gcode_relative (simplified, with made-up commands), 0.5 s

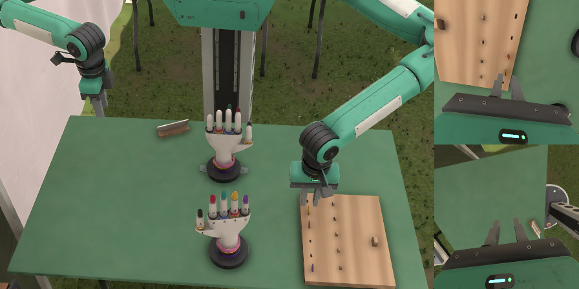R 435 -259 198, -1 1 -100, -100 -8 1, 31. L 558 301 71, 0 1 -100, 10 -100 -1, 18. Base. Camera 1388 207 1094, -69 -12 -71, -16 99 -1

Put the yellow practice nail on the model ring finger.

T2 G91 G1 X1.4 Y2.5 Z-13.3
